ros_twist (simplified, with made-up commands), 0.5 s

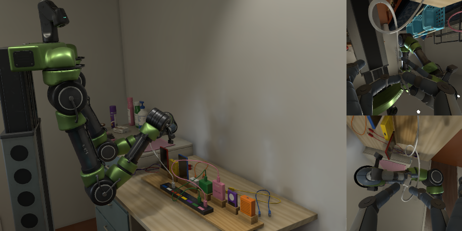R 435 68 298, -17 81 -56, -87 -39 -30, 60, tips 0 -17 145, 12 104 128, -12 16 146. L 427 80 271, -71 -69 -11, 66 -71 23, 37, tips 0 5 127, 12 -84 138, -12 -13 133. Base. Camera 161 -1550 748, 21 95 -23, 97 -23 -5

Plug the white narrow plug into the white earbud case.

right_twist: {linear: {x: 0.000, y: 0.003, z: 0.002}, angular: {x: 0.26, y: -0.01, z: 0.05}}
right_gripper: {position: 0.061}
right_thumb: {thumb_x: 0.000, thumb_y: 0.000, thumb_z: 0.000}
right_index: {index_x: 0.000, index_y: 0.000, index_z: 0.000}
right_middle: {middle_x: 0.000, middle_y: 0.000, middle_z: 0.000}
left_twist: {linear: {x: 0.000, y: 0.000, z: 0.000}, angular: {x: 0.00, y: 0.00, z: 0.00}}
left_gripper: {position: 0.021}
left_thumb: {thumb_x: 0.000, thumb_y: 0.000, thumb_z: 0.000}
left_index: {index_x: 0.000, index_y: 0.000, index_z: 0.000}
left_middle: {middle_x: 0.000, middle_y: 0.000, middle_z: 0.000}
cmd_vel: {linear: {x: 0.000, y: 0.000}, angular: {z: 0.000}}
